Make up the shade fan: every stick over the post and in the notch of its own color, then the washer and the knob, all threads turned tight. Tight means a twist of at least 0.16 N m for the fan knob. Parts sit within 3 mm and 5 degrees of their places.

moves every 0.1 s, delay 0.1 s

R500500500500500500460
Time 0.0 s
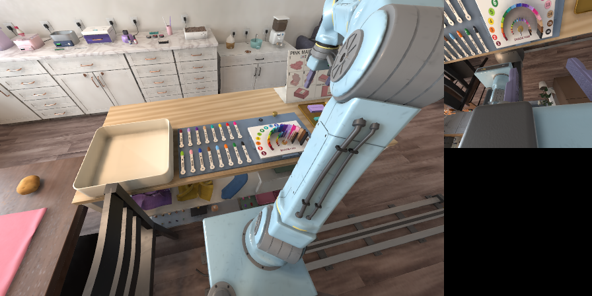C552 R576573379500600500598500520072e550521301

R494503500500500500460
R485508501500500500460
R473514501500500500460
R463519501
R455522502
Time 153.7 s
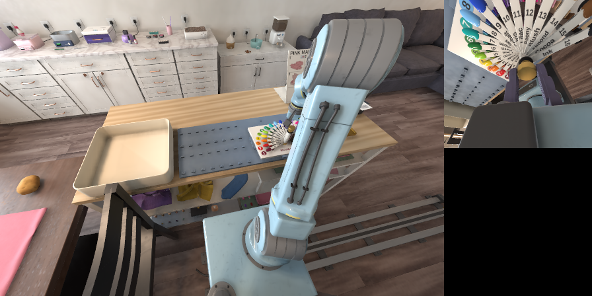C552 R575622378500600500585500448028e546527316

R508501502499558499500
R508501501499559499500
R509501499499559499500
R509501498499560499500
R508501496499559500500
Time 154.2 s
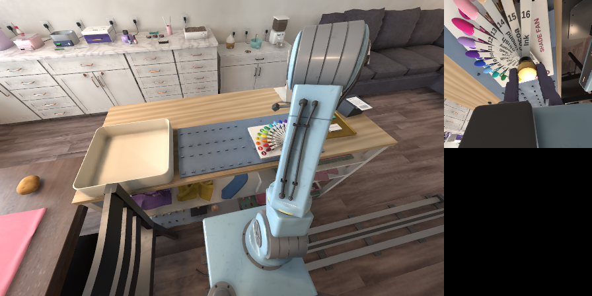C552 R578623380500600500493500400028e541529321

R507501495499559500500
R506501494499560500500
R505501493499560500500
R503501492499560500500
R502501492499560501500
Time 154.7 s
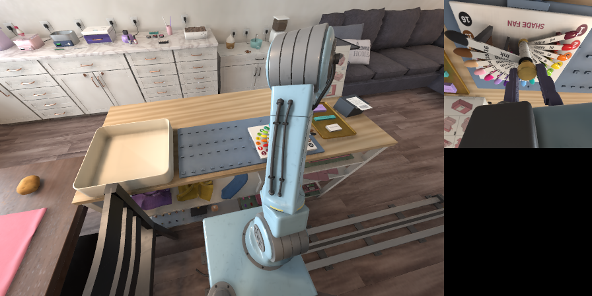C552 R581623378500600501408501462028e533531325

R500501493499560501500
R498501493499558500500
R498501495499551500500
R498500496500541500500
R499500498500525500500
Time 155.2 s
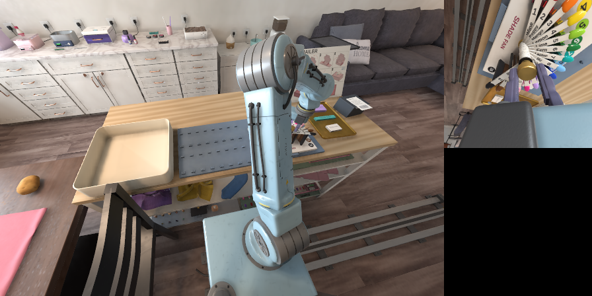C552 R581623375500600500421500561028e521537331

R500500500500509500500
hold
hold
R500500501500500500512
hold
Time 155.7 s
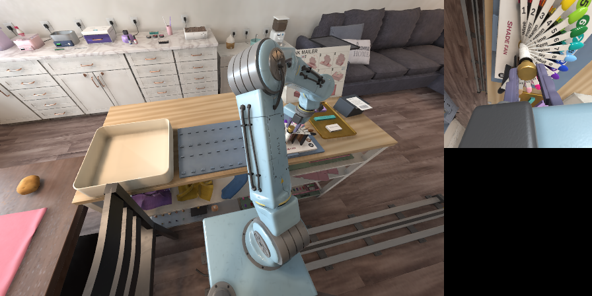C552 R581623374500600500437500577028e518539333

hold
hold
R501500501500494500500
R503500500500482500500
R505500501501467500500
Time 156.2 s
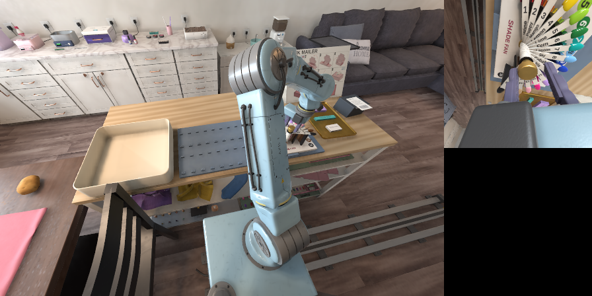C552 R581623374500600499432500573040e518539333

R506500504501453500500
R505500507500444500500
R502500509500441500500
R499500509500440500500
R497500509500440501500
